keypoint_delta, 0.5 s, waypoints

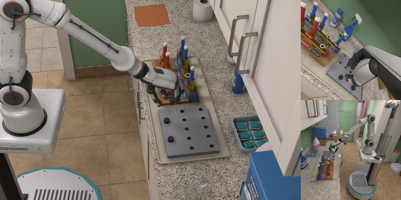R 59 1222 1215, 13 99 -9, 96 -10 25, 30, tips 21 41 177, 33 92 178, 9 92 178, -14 57 94, -30 56 84. Camera 1352, 0 71 71, 100 0 0

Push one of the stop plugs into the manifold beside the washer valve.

R529542377472499547470509490t500500500i500500500m500500500r500500500l500500500
